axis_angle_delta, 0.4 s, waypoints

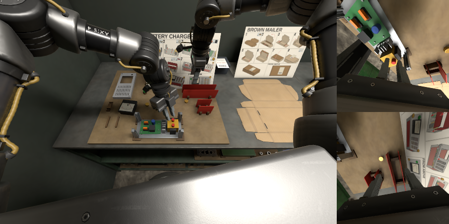R 575 -234 163, 0 0 -100, 98 -19 0, 63. L 401 -76 106, -27 -18 -94, 56 -83 0, 21. Base. Head -11 55. Camera 123 -13 543, 56 -11 -82, -19 -98 0

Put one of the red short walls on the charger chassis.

right position: -9.0 -2.4 -2.0; rotation: -0.22 -0.97 -0.07 0.8; gripper: 2.8
left position: 4.8 7.9 3.9; rotation: 0.57 -0.82 0.07 10.4
base: 0.0 0.0 0.0
